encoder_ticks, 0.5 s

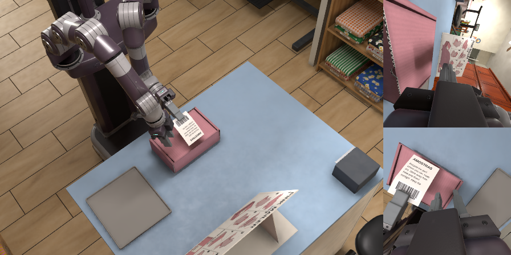R joints -6 44 10 82 13 34 -43, 569 -104 158, 17 15 -97, 64 -77 -1, 30. L joints -40 46 30 103 40 -73 89, 522 -11 157, 96 1 -27, 27 1 96, 0. Torso joints 768. Base. Camera 1370 -549 1584, -46 32 -83, 65 76 -7
1975,2554,2161,2981,2198,2430,1554,30,1598,2567,2391,3218,2508,1212,3063,0,768,0,0,2048

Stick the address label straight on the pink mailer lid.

1943,2595,2168,2940,2245,2421,1440,30,1551,2659,2401,3136,2532,1197,3076,0,768,0,0,2048
